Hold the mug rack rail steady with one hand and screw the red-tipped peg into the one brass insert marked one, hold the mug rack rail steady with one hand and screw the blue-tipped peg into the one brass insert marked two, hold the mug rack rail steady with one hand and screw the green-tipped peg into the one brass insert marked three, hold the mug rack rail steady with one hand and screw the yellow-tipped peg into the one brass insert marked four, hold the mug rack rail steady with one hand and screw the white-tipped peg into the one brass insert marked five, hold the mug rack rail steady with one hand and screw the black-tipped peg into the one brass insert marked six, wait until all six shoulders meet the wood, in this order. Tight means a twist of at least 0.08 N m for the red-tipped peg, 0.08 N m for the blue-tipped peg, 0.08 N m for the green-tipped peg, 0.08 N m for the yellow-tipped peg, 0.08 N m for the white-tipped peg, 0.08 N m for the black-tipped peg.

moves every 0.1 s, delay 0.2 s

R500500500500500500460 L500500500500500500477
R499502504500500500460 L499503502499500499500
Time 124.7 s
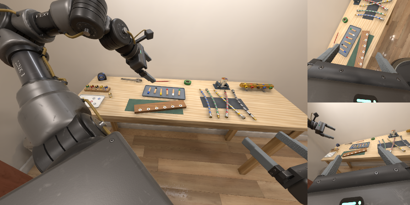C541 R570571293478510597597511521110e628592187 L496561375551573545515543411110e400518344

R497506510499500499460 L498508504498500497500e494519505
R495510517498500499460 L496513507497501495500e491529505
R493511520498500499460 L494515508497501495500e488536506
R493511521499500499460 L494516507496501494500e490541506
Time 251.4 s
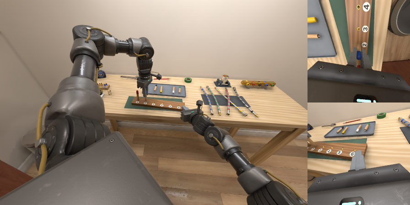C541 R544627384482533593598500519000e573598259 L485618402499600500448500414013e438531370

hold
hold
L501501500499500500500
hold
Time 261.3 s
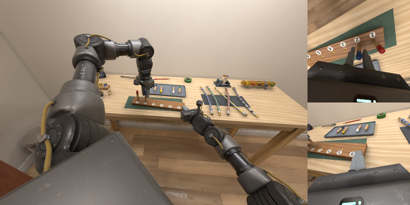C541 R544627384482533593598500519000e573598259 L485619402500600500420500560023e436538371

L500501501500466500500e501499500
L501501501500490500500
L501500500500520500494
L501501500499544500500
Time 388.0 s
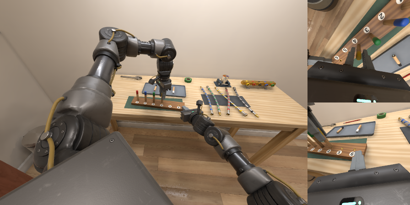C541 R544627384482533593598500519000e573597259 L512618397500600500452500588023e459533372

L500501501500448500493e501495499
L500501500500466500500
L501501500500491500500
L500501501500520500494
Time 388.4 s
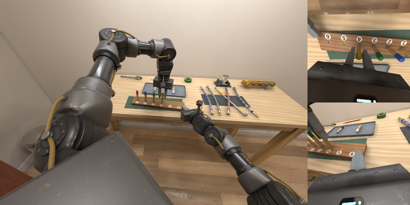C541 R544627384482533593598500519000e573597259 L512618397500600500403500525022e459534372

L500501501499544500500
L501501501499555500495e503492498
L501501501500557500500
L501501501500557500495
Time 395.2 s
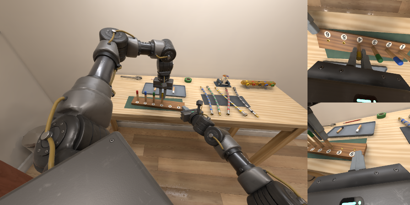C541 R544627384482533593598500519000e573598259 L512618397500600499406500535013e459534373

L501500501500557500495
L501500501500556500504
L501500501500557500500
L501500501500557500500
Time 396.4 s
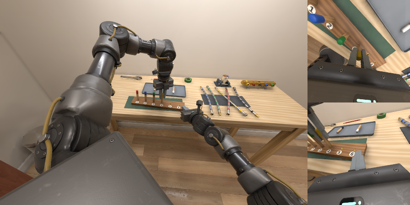C541 R544627384482533593598500519000e573597259 L512618397500600500596500528013e460529371

L501500500499557500500
L500500500499556500500e498501500
L500500500499556500500
L500501501499556500500e499503501
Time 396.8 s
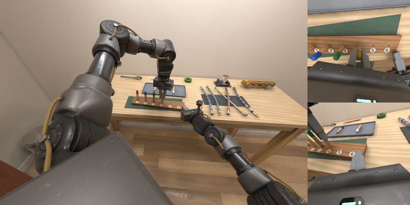C541 R544627384482533593598500519000e573597259 L512618397500600500585500447013e461529371

L501500501500557500500
L501500501500556500500
L501500501499556500500e500501500
L501500501499557500500
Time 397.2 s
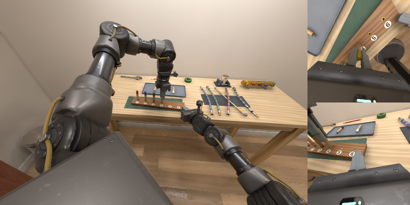C541 R544627384482533593598500519000e573598259 L512619397500600500528500404013e460530372

L500501501499557500500e499504501
L500500501500556500500
L500500500499557500500
L500500500499552500500
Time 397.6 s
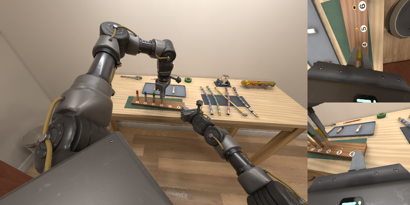C541 R544627384482533593598500519000e573597259 L512619397500600500440500420013e460530372

L500500500499534500500
hold
hold
hold
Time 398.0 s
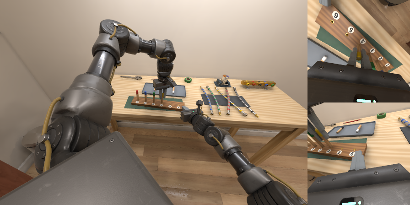C541 R544627384482533593598500519000e573597259 L512619397500600500405500469013e460528371

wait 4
L500499500500500500514
L500499500500495500510
L500500500499476500500
L500500500499456500500
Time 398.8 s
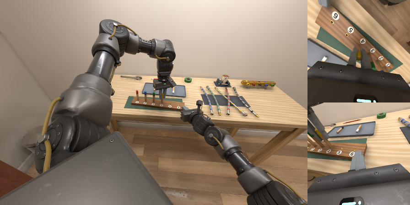C541 R544627384482533593598500519000e573597259 L512619397500600500405500468013e460528371

L500501501500446501500
L500501501500444501500e499505501
L500501501500444500500
L500501500500444500500
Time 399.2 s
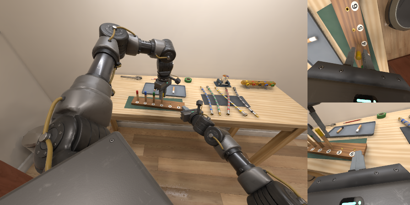C541 R544627384482533593598500519000e573597259 L512618397500600500443500418023e460531372

L500501501500444500500
L501501501500444500500
L501501501500444501500e501503501
L500501501500443501500e502495499
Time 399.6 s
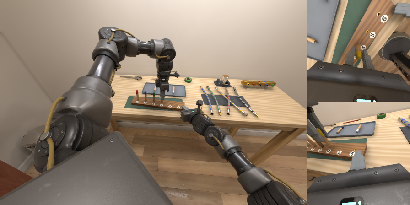C541 R544627384482533593598500519000e573597259 L512618397500600500511500401023e459533373

L500501500500443500500
L501501500500444500500
L500501501500444500500e501499500
L500501501500444501500
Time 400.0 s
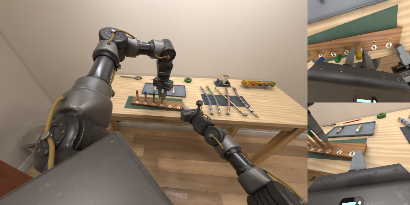C541 R544627384482533593598500519000e573597259 L512618397500600500587500450023e458534373

L501500501500444501500e501497499
L501501501500444500500e500497499
L501501501500443500500
L500500500500443500500e499500500
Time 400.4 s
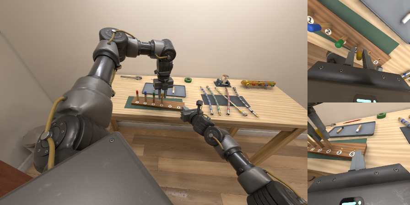C541 R544627384482533593598500519000e573597259 L512618397500600500595500530023e459534373

L500501501500443501500
L500501501500444501500e501500500
L501501500500444500500e500499500
L501500500500444500500e501499500
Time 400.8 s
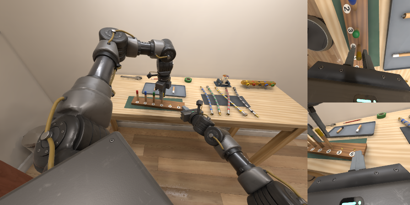C541 R544627384482533593598500519000e573597259 L512618397500600500541500591023e459534373

L500501501500443500500
L500501501500444500500e500500500
L500501501500444500500e500496499
L501500501500444500500
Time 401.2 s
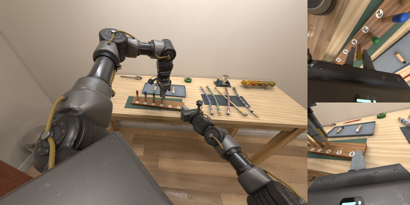C541 R544627384482533593598500519000e573597259 L512619397500600500461500592023e459534373

L500501500500443500500
L500501501500447500493
L500501501499467500500
L501501501499490500500
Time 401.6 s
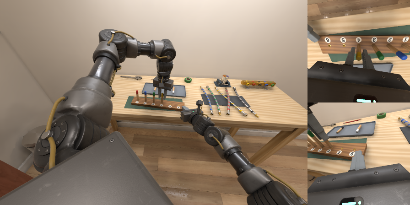C541 R544627384482533593598500519000e573597259 L512619397500600500406500534023e458535373

L500501500500520500493e501495499
L500501500500544500494
L500501500500556500495
L500501501500557500500e502492498
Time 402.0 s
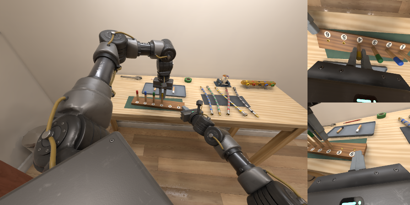C541 R544627384482533593598500519000e573597259 L512618397500600500406500535013e458536373

L500501501500557500495
L500501501500556500500
L500501501500557500500
L500501501500556500500e502492498
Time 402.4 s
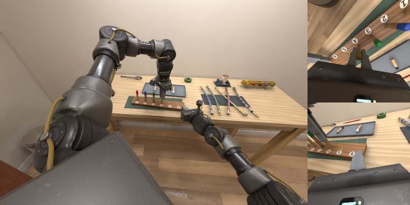C541 R544627384482533593598500519000e573597259 L512618397500600500463500593013e459533372

L500501501499556500500
L500501500499557500500
L500501500499557500500
L500501500499557500500e499500500
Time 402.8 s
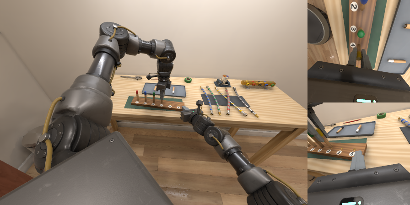C541 R544627384482533593598500519000e573597259 L512619397499600500544500590013e460530372

L500501500499557500500
L500501500499556500500
L500501500499556500500e499504501
L500501500499557500500
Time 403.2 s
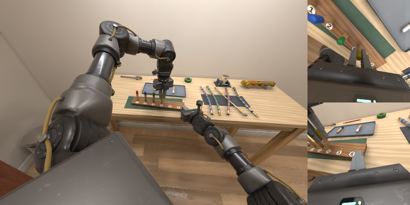C541 R544627384482533593598500519000e573597259 L512619397500600500593500537013e460529371

L500501501499556500500
L500501501499556500500e500500500
L500501501499556500500
L500501501499556500500e500503501
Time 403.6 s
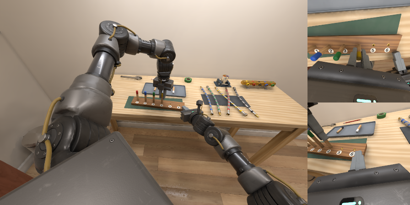C541 R544627384482533593598500519000e573597259 L512619397500600500585500448013e460529371

L500501501499557500500
L500501501499557500500
L500501501500557500500e501500500
L500501501500556500500
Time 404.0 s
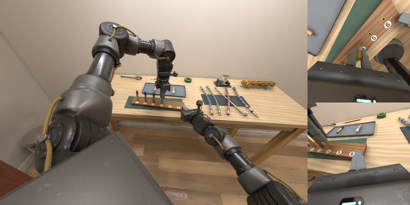C541 R544627384482533593598500519000e573597259 L512619397500600500529500404013e460530372

L500501501499556500500e499501500
L500501501500556500500
L500501501500557500500
L500501501500553500500
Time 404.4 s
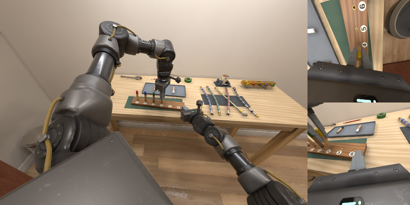C541 R544627384482533593598500519000e573597259 L512619397500600500440500420013e460529372

L500501501500534500500
hold
hold
hold
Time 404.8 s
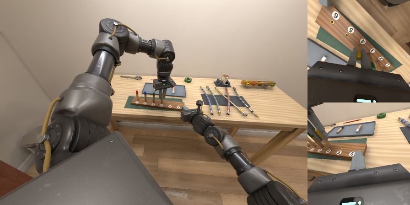C541 R544627384482533593598500519000e573597259 L512619397500600500405500469013e460528371

hold
hold
L500502502
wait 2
L500502502500500500514
L500502502500496500510
L500502502500476501500
L501501501500456501500
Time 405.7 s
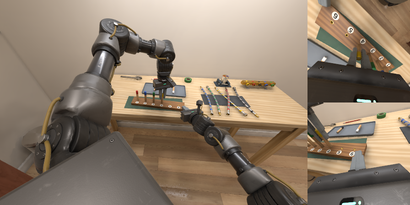C541 R544627384482533593598500519000e573597259 L512619397500600500405500469013e460528371

L501500500500446500500
L500501500500444500500
L500501501500444500500
L501501501500444500500
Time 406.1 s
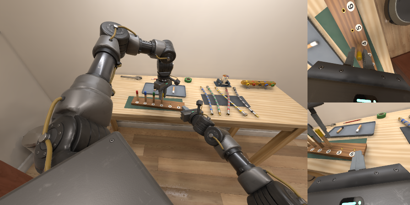C541 R544627384482533593598500519000e573597259 L512619397500600500435499424023e460530372

L501500501500444500500
L500501501500444501500
L501501501500443501500e501500500
L501501500500444500500e501496499
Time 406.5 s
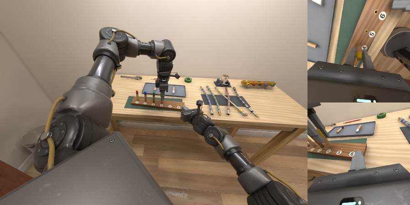C541 R544627384482533593598500519000e573597259 L512619397500600500501500400023e459534373

L501500500501444500500
L500501500500444500500e499500500
L500501501500444500500
L500501501500444501500e500500500
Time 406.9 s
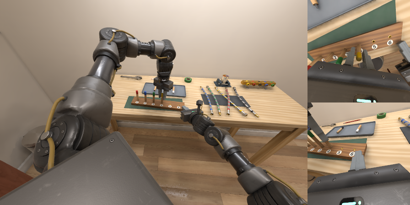C541 R544627384482533593598500519000e573597259 L512619397500600500575500433023e459534373

L500501501500443501500e501497499
L501500501500443500500
L501500501500444500500e500503501
L500501501500444500500e501498500
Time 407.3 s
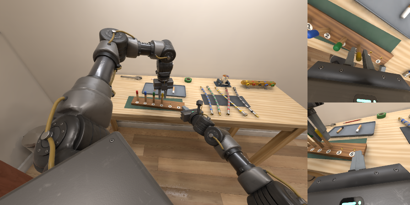C541 R544627384482533593598500519000e573597259 L512619397500600500598500520023e459534373

L500501501500444500500
L500501500500444500500e499501500
L500501500500444501500e501497499
L501501501500444500500
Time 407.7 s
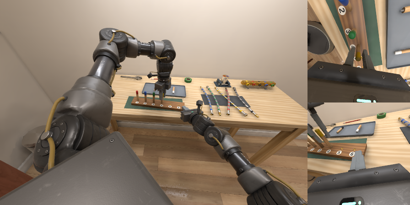C541 R544627384482533593598500519000e573598259 L512619397500600500551500586023e459535373

L501501501500444500500
L500501501499444500500e501499500
L500500501499444500500
L501500501500444500500e500501500
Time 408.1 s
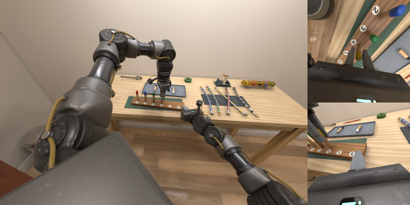C541 R544627384482533593598500519000e573597259 L512619397500600500471500596023e458535373

L500501500500444501500
L500501501500448500493e500503501
L500501501500466500500
L500501500500490500500
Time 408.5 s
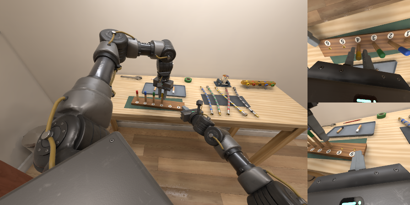C541 R544627384482533593598500519000e573597259 L512619397500600500410500543023e459535373

L500501500500519500494
L500501501500542500500e502492498
L500501501500552500495
L500501501500554500500
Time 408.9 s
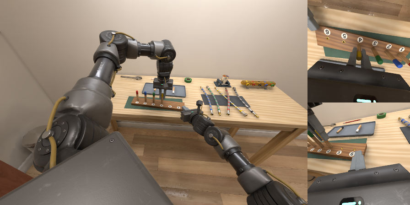C541 R544627384482533593598500519000e573598259 L512619397500600500404500526013e458536373

L500501501499554500495
L500501501500554500504e503492498
L500501501500554500500
L500501501500555500500
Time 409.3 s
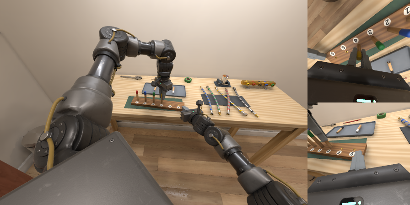C541 R544627384482533593598500519000e573597259 L512619397500600500450500587013e459533372

L500501502500554500500
L499501502499554500500
L499501502500554500500
L500501502500554500500e499503501
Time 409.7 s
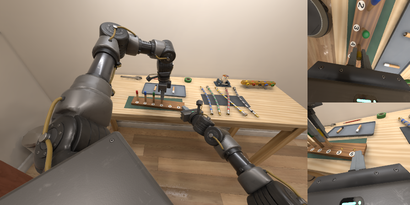C541 R544627384482533593598500519000e573597259 L512619397500600500518500598013e460530372

L500501501499554500500
L500501501499554500500
L500501501500554500500e499501500
L500501501500554500500
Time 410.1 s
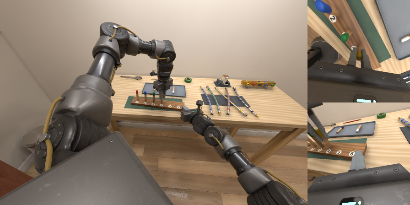C541 R544627384482533593598500519000e573597259 L512619397500600500588500548013e460530372

L500501502499554500500
L500501502499554500500e500500500
L501501501500554500500
L501501501499554500500e500503501
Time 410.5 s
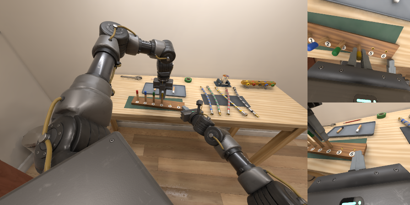C541 R544627384482533593598500519000e573597259 L512619397500600500596500471013e460529372

L501501501499554500500
L501501501499554500500
L501501500500554500500e500500500
L501501500500554500500
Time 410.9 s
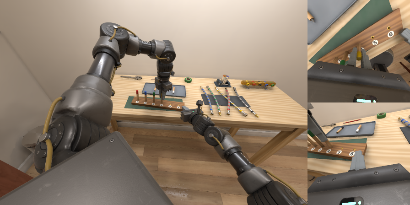C541 R544627384482533593598500519000e573597259 L512619397500600500546500411013e460530372

L501501500499555499500e499501500
L501501500499555500500
L501500500499555500500
L500500500499550500500
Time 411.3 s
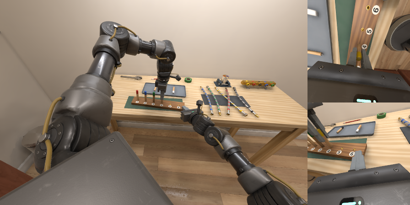C541 R544627384482533593598500519000e573597259 L512619397500600500469500405013e460530371

L500500500499532500500
L500500500499513500500
hold
hold
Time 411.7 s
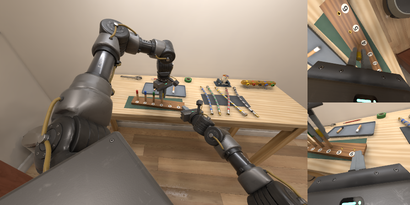C541 R544627384482533593598500519000e573597259 L512619397500600500417500445013e461528371

L500500500500500500518
hold
hold
hold
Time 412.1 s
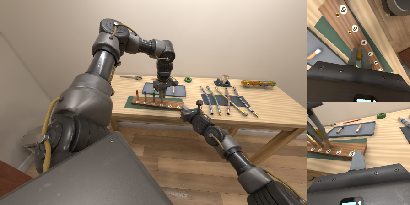C541 R544627384482533593598500519000e573597259 L512619397500600500416500447017e460528371

L501501501500496500500
L501501501500477500500
L500501501500456500500
L500501501500445500500
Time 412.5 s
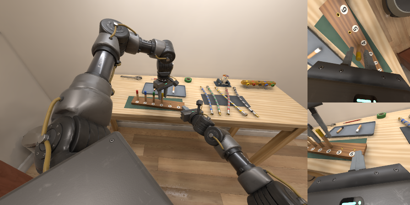C541 R544627384482533593598500519000e573597259 L512619397500600500419500442031e460528371

L500501501500444501500
L501501501499444501500
L501501500500444500500
L500501501500444500500
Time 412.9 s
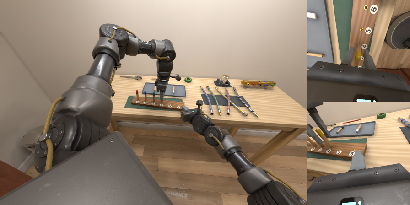C541 R544627384482533593598500519000e573597259 L512619397499600500484500401031e460531372

L500501501500444500500
L501501501500443500500e500500500
L501501501500448501500e502495499
L502497504500467500500
